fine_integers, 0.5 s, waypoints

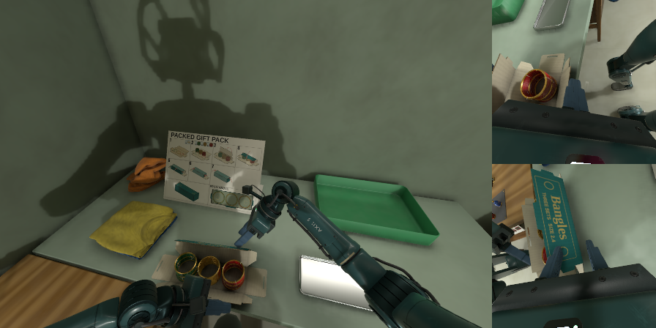R 464 -20 82, -9 61 -79, 92 -26 -31, 45. L 299 31 42, 13 -73 -67, -87 25 -44, 0. Base. Head -5 34. Camera 117 -7 598, 82 -7 -57, -8 -100 0
46362,-1995,8241,-20785,-14241,-3741,4514,29851,3095,4226,13893,-22247,10793,0,0,0,0,-814,6017

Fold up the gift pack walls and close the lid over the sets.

42391,-1471,7041,-19388,-11943,-4915,4542,29851,3095,4026,13561,-22750,11853,0,-27,-21,-2,-814,6020
